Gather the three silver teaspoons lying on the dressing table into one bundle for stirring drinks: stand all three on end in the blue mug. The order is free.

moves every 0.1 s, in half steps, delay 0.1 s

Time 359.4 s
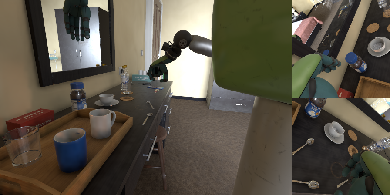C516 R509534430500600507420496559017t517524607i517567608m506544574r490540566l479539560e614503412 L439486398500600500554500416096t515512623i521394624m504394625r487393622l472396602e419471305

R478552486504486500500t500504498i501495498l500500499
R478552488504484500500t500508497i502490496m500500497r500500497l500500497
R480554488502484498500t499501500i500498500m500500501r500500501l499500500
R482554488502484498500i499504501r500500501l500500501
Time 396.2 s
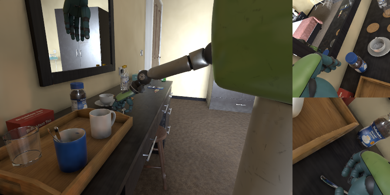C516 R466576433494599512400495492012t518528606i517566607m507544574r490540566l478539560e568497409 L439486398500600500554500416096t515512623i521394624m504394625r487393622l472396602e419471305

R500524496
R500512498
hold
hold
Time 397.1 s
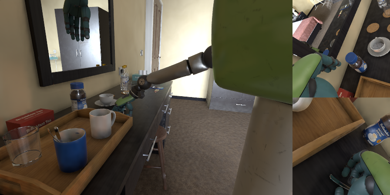C516 R466581432494599512400495492012t518528606i517566607m507544574r490540566l478539560e566501406 L439486398500600500554500416096t515512623i521394624m504394625r487393622l472396602e419471305

R500508500
hold
R500508500t500499501i500500501
hold
Rt500504501i500496501
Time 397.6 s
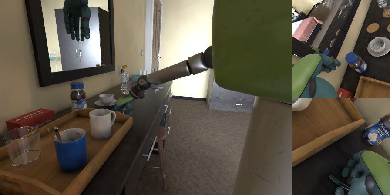C516 R466581432494599512400495492012t517528605i518566607m507544574r490540566l478539560e566501406 L439486398500600500554500416096t515512623i521394624m504394625r487393622l472396602e419471305

hold
Ri500496501
Rt500503501i500495501
hold
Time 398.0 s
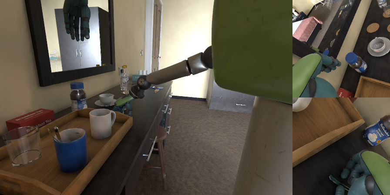C516 R466581432494599512400495492007t517531606i518562607m507544574r490540566l478539560e566501406 L439486398500600500554500416096t515512623i521394624m504394625r487393622l472396602e419471305

Ri500495500
Rt500502500i500495500
Rt500503500
Ri500496501
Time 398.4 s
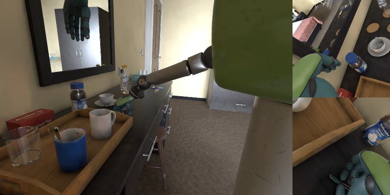C516 R466581432494599512400495492002t517534606i519557607m507544574r490540566l478539560e566501406 L439486398500600500554500416096t515512623i521394624m504394625r487393622l472396602e419471305

Rt500503501i500496501
Rt500503501
Rt501500500i500499500l501500499
Rt501502498i501498498m500500498r500501498l501501498
Rm500500497r500500497l501500497
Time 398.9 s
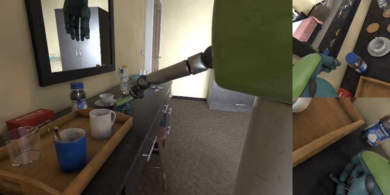C516 R466581432494599512400495492000t517536606i519555608m507544574r490540566l479539560e566501406 L439486398500600500554500416096t515512623i521394624m504394625r487393622l472396602e419471305

R504508500t501503499i501496499
Rt500504499i500495499m500500497r500500497l500500497
R504508500m500500497r500500497
Rm500500497r500500497l500500498
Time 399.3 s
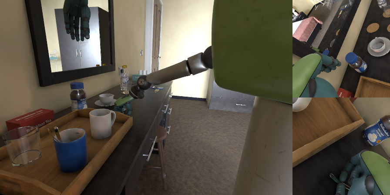C516 R466581432494599512400495492000t517536606i519554607m507544571r490540563l479539556e566501406 L439486398500600500554500416096t515512623i521394624m504394625r487393622l472396602e419471305

Rt501505498i501495498m500500497r500500497l500501498
Rt501506497i501494497m500500497l500501498
hold
R504508500498500498500m500500497r500501498l500501498
R504504500496500498500
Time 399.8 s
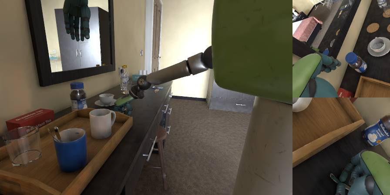C516 R466581432494599512400495492000t517536605i519554607m507544567r490540559l478540553e566501406 L439486398500600500554500416096t515512623i521394624m504394625r487393622l472396602e419471305

R504496500490500498500
R502486502482502498500t501505499m500501498r500501498l500501499
R498476500474504498500
R496470494470504498500i501493495
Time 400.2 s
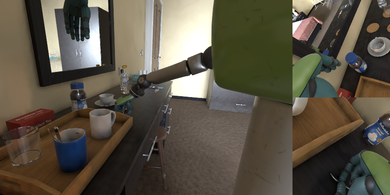C516 R466580432495600504400495493000t518538604i519554608m507544564r490541557l478541552e565501405 L439486398500600500554500416096t515512623i521394624m504394625r487393622l472396602e419471305

R494464490466506498500i502492495r499501499
R494464486464508498500
R492466480464510498500
R490466478466514500500
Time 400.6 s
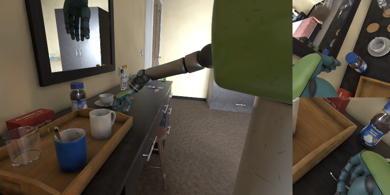C516 R465573429496598479400495499000t518538604i520554609m507545563r490542556l478542551e561500404 L439486398500600500554500416096t515512623i521394624m504394625r487393622l472396602e419471305

R490468482468518500500
R492468488468520500500
R490464492470520502500t500502500r500501500
R490458494470520504500
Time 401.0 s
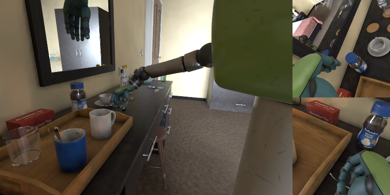C516 R463565424491589456401496512000t518538604i520554609m507545563r490542556l478542551e560499404 L439486398500600500554500416096t515512623i521394624m504394625r487393622l472396602e419471305

R490450492474520504500e526492520
R490436486476520504500
R490422474478518504500
R490412464480518506500i501492493
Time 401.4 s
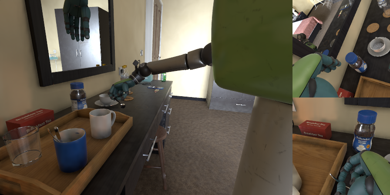C516 R460554422481579441404497528000t518538604i520554609m507545563r490543556l478542551e566498408 L439486398500600500554500416096t515512623i521394624m504394625r487393622l472396602e419471305

R488410454482518506500
R488412444480518506500e542470530
R486418436480518506500e534464526
R485422430480518508500e526462522
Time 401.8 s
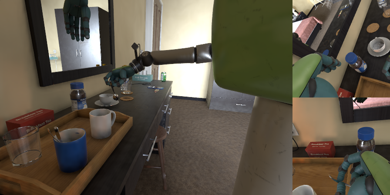C516 R457534412469568434409498541000t518538605i523553608m507545563r490543556l478542551e576493414 L439486398500600500554500416096t515512623i521394624m504394625r487393622l472396602e419471305

R483432424480518510500e518458520
R483436418480520510500e506442520
R485448422482518510500e494428518
R490464438486514508500e490440510
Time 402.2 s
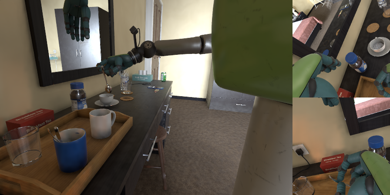C516 R453518395455556430415499553000t518538605i523553608m507545563r490543556l478542551e580483419 L439486398500600500554500416096t515512623i521394624m504394625r487393622l472396602e419471305

R492476448488510506500e494488500
R492478450488508506500t501503501e500542490
R490478438488512508500e502598474
R487478416486516510500
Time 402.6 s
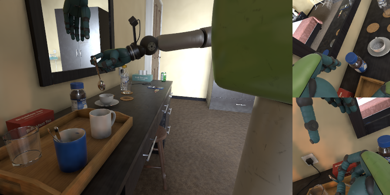C516 R451511382447547429420500560000t518538605i523553608m507545563r490543556l478542551e579479419 L439486398500600500554500416096t515512623i521394624m504394625r487393622l472396602e419471305

R483480404486520514500
R483490402486522514500
R483506400488522512500t502505498
R481522402492520510500e469610382
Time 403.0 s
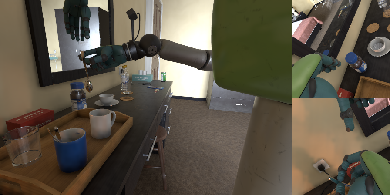C516 R448507363434535433429500570000t518537606i523553608m507545563r490543556l478542551e576510404 L439486398500600500554500416096t515512623i521394624m504394625r487393622l472396602e419471305

R483536414496520506500e475586388
R485548426498518502500e483568398
R488546446500514500500e489540432
R492538466500508500500e494516470
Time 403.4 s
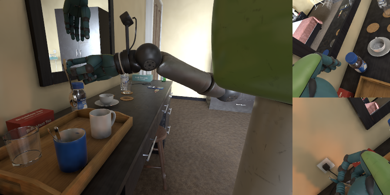C516 R444514344424529442439501580000t518537606i523553608m507545563r490543556l478542551e571530381 L439486398500600500554500416096t515512623i521394624m504394625r487393622l472396602e419471305

R496524482500504502500e498502492
R500512494
hold
hold
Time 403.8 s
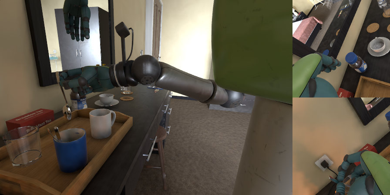C516 R442520339421529445443500582000t518537606i523553608m507545563r490543556l478542551e570532376 L439486398500600500554500416096t515512623i521394624m504394625r487393622l472396602e419471305

R500500500
R502502498500500498500
R504508494e500498504
R506518490498500498500e502496508
R508532488496502498500e508502504
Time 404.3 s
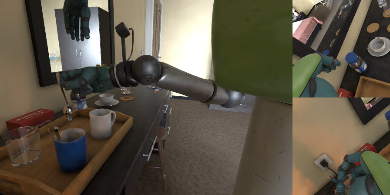C516 R443520339422529445443501582000t518537606i523553608m507545563r490543556l478542551e570532377 L439486398500600500554500416096t515512623i521394624m504394625r487393622l472396602e419471305

R510544492e516510492
R510556498
R510562506
R510566512
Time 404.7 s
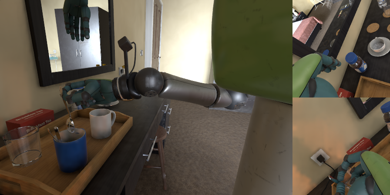C516 R445530337421529445444503583000t518537606i523553608m507545563r490543556l478542551e573534375 L439486398500600500554500416096t515512623i521394624m504394625r487393622l472396602e419471305

R508558512
R506548510e516508494
R506538506e512504498
R504526504e508504496
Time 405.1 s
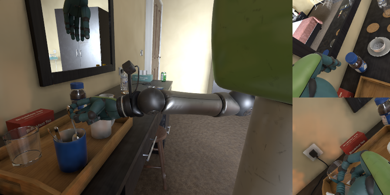C516 R447542339421529445444503583000t518537606i523553608m507545563r490543556l478542551e579537372 L439486398500600500554500416096t515512623i521394624m504394625r487393622l472396602e419471305

R500514502t501502499i498495497e504504496
Rt500500501i500499500e500502498
Rt500499500i501501500
Rt500498500i501502500
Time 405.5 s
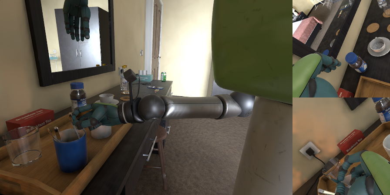C516 R447546340421529445444503583000t518537606i522553608m507545563r490543556l478542551e580538371 L439486398500600500554500416096t515512623i521394624m504394625r487393622l472396602e419471305

Rt500497499i501503499
Rt500493502i500508500m500499504r500499502l500499501
Rt499494501i497509500m500500506r500500504l501497503
Rt500497500i496507500m500500506r500499504l500499503
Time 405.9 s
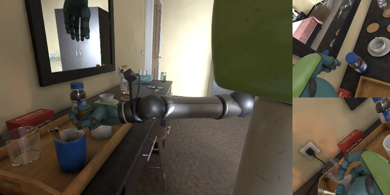C516 R447546340421529445444503583003t518533606i524557608m507545564r490543556l478542551e580538371 L439486398500600500554500416096t515512623i521394624m504394625r487393622l472396602e419471305

Ri496503500m499500506r500498506l501499505
Ri497501500m499499505r500498505l501499504
Rm500499504r500499504l501499504
Rr500500502
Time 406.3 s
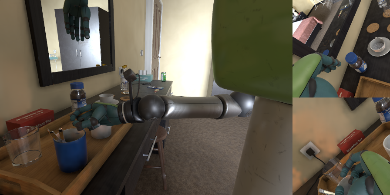C516 R447546340421529445444503583009t518530606i519564608m506544572r490540563l478540557e580538371 L439486398500600500554500416096t515512623i521394624m504394625r487393622l472396602e419471305

Ri499500500m500500501r500500502l500500502
hold
hold
R504492502t499497501i499502500
R508480506
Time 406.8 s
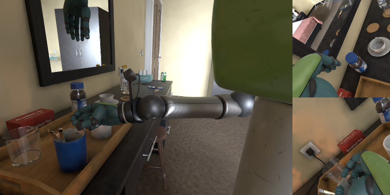C516 R447546340421529445444503583008t518530606i518564608m506543574r490540566l478539560e580538371 L439486398500600500554500416096t515512623i521394624m504394625r487393622l472396602e419471305

R516464512i500502500
R522448516t500498500i500502500
R530436522t499493500i499507499
R538426526t498488502i498512500e518470558
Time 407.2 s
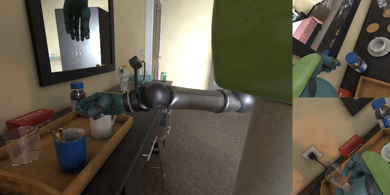C516 R451537343421529445444503583013t517527607i517567608m506543574r490540566l478539560e582536376 L439486398500600500554500416096t515512623i521394624m504394625r487393622l472396602e419471305

R542424530t498488506i498514506
R540432528t498489506
R530450520i499506505
R518466514t499496502
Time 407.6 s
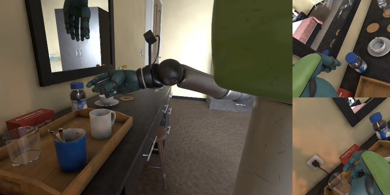C516 R460521349421529446444503583035t515513612i515582613m506543574r490540566l478539560e586530388 L439486398500600500554500416096t515512623i521394624m504394625r487393622l472396602e419471305

R508482508
Rt501500500
Rt501500500
hold
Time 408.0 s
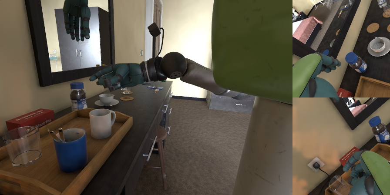C516 R461518350421529445444503583038t515511613i515583614m506543574r490540566l478539560e587528390 L439486398500600500554500416096t515512623i521394624m504394625r487393622l472396602e419471305

hold
hold
hold
hold
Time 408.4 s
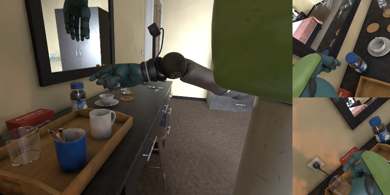C516 R461518350421529445444503583038t515511613i515583614m506543574r490540566l478539560e587528390 L439486398500600500554500416096t515512623i521394624m504394625r487393622l472396602e419471305

hold
hold
hold
hold
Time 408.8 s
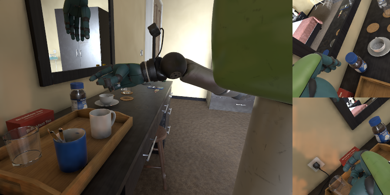C516 R461518350421529445444503583038t515511613i515583614m506543574r490540566l478539560e587528390 L439486398500600500554500416096t515512623i521394624m504394625r487393622l472396602e419471305

done
